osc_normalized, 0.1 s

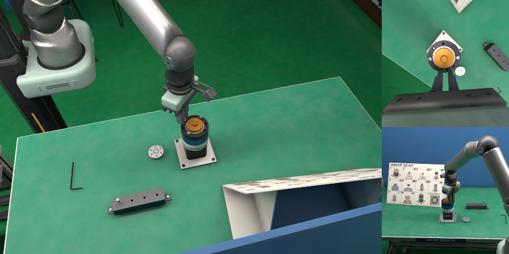R 385 -411 146, 0 0 -100, -68 -73 0, 12. Camera 291 -962 827, 13 60 -79, 97 -23 -2

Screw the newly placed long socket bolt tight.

[-0.005, -0.010, 0.000, 0.000, 0.000, 0.316, 0.79]
